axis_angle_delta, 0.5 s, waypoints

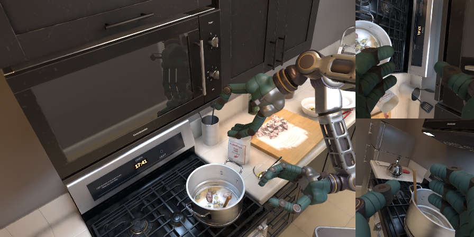R 759 193 296, 96 27 11, 22 -91 35, 62, tips 0 -47 232, 37 43 234, 0 44 235, -37 44 235. L 924 62 569, 73 -16 -67, 55 -44 71, 83, tips 0 57 232, 37 -55 234, 0 -54 234, -37 -55 235. Camera 944 902 1164, 18 -80 -57, -98 -14 -11

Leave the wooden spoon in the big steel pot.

done
